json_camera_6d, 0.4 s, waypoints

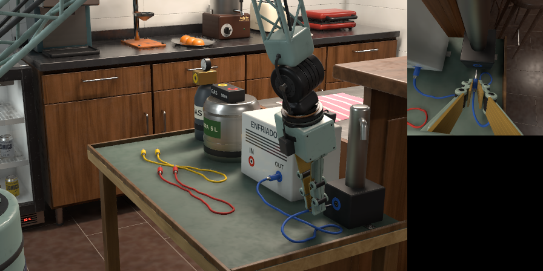R 264 158 1442, 20 83 52, 44 40 -81, 14. Camera 651, -1 -95 -30
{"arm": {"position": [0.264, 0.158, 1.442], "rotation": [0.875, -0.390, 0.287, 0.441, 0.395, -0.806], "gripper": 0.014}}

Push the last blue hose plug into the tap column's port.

{"arm": {"position": [0.278, 0.157, 1.447], "rotation": [0.877, -0.382, 0.291, 0.439, 0.391, -0.809], "gripper": 0.000}}
